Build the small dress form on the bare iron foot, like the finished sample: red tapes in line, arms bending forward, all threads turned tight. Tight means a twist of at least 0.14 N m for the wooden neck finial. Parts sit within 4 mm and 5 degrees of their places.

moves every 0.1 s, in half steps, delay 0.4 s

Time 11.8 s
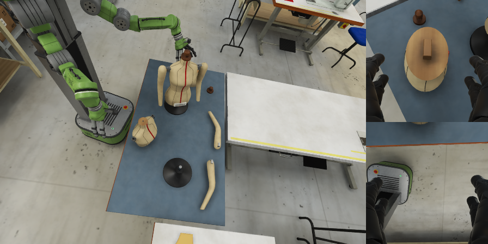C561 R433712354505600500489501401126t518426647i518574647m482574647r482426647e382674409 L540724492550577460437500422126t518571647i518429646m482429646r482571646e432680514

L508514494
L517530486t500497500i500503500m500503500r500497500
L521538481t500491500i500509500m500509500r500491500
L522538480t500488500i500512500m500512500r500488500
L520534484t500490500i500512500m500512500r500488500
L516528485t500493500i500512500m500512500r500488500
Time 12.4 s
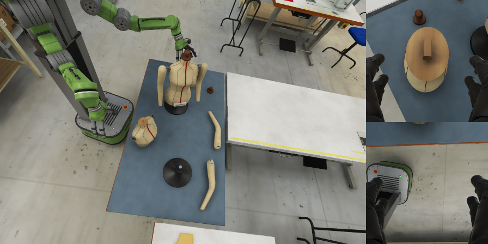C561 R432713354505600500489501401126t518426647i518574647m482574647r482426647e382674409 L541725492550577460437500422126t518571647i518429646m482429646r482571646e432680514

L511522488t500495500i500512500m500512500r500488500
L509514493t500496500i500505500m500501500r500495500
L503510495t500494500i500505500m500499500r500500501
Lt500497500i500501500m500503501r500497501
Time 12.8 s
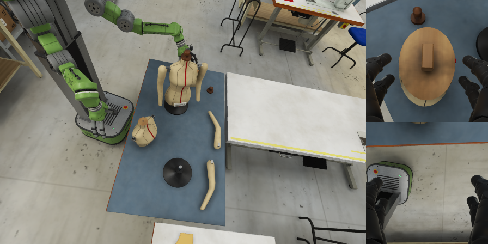C561 R433713353505600500489501401126t518426647i518574647m482574647r482426647e382674409 L546733488550577460437500422103t518559647i518440647m482440647r482560647e438681513

Lt500495501i500516500m500519501r500482501
Lt500481500i500538494m500542496r500459495
L499502498t500465495i500556484m500560486r500441485
L498486497t500463494i500557482m500561484r500438483
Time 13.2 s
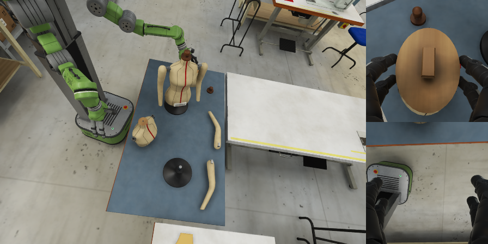C561 R432712354505600500489501401126t518426647i518574647m482574647r482426647e382674409 L548736486550577460438500422087t518553647i518449646m482443646r482556646e440681512

L499464496t500463494
L507438497i500554483m500559484
L514424499t500466495i500552485m500556486r500441485
L532420495500502500500t500469496i500547487m500552489r500445488
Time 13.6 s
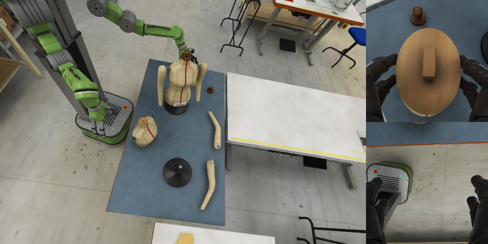C561 R433713354505600500489501401126t518426647i518574647m482574647r482426647e382674409 L548736486550577460438500422083t518551647i518452646m482446646r482555646e440681512

L552422492t500473498i500543490m500547492r500450491
L564424487t500476498i500540492m500544493r500453493
L566426483503500500500t500478499i500537493m500541494r500456494
L565426482504500499500i500536494m500539495r500457494
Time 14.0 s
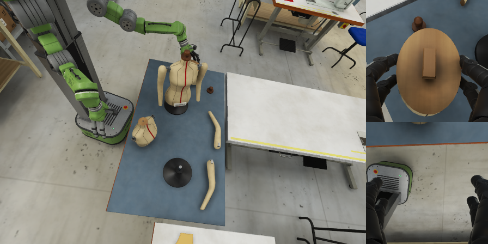C561 R433713353505600500489501401126t518426647i518574647m482574647r482426647e381674409 L550726485550577460437500422082t519551647i518453647m482447646r482555646e442678512

L562426481506498498500t500479499i500535494r500458495
L559422481507496497500t500478499i500536494m500540495r500457494
L557420482507496497500t500476498i500538493m500542494r500454493
L556420483507496497500t500475498i500539492m500543493r500453492
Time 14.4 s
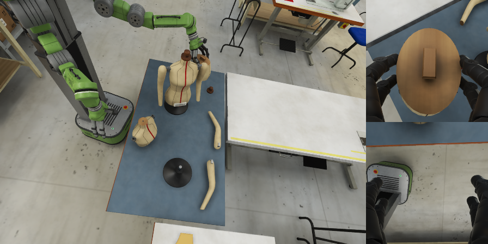C561 R433713354505600500489501401126t518426647i518574647m482574647r482426647e381674409 L564710482549578460437500423083t519552647i518453647m482447646r482555646e456667510

L554418485508496494500i500540492m500544493r500452492
L551414487508496494500
L545412489509494495500
L539410492509494495500
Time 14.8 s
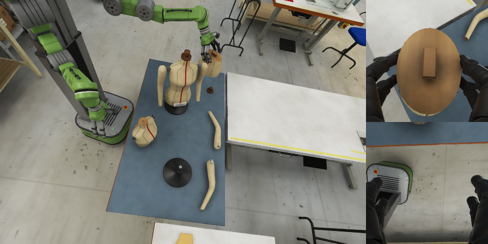C561 R433713354505600500489501401126t518426647i518574647m482574647r482426647e381674409 L578695478550579465438505422083t519552647i518453647m482447646r482555646e470652507

L533414497508494494500
L523428500506496495500
Re503498498 L514448502505496496500e518458491
L506470501503498498500e511480494
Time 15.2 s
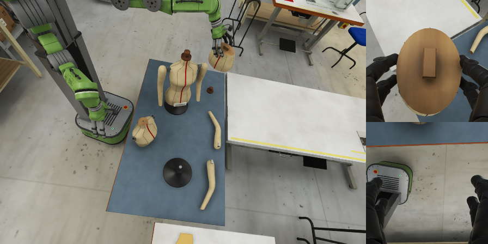C561 R433713354505600500489501401126t518426647i518574647m482574647r482426647e381674409 L591677475553580472441511420083t519552647i518453647m482447646r482555646e480634503

L498488501e505492496
hold
hold
hold
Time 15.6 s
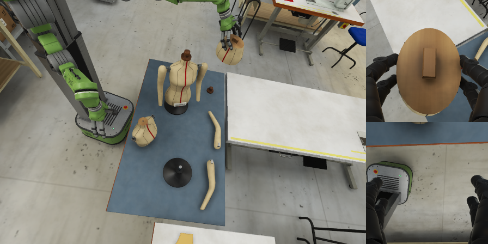C561 R433713353505600500489501401126t518426647i518574647m482574647r482426647e381674409 L597662474556579477444517419083t519552647i518453647m482447646r482555646e485619500

hold
B501498499
B503491495
B506481490
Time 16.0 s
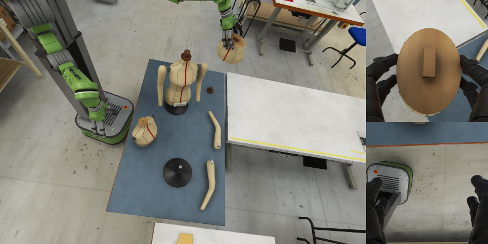C561 R433713354505600500489501401126t518426647i518574647m482574647r482426647e381673409 L598661474557579478444517419083t519552647i518453647m482447646r482555646e486619500

B509471485
B512463480
B514455475
B515448472
